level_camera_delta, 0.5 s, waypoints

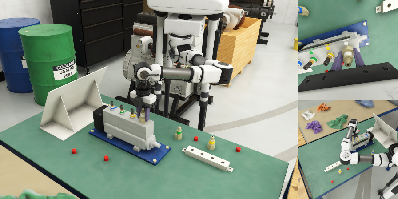R -20 627 967, 0 100 0, 80 0 -59, 32. Base. Camera 809, 1 48 87, 100 -1 0

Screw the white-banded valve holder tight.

R500500500500509500468 B500500500
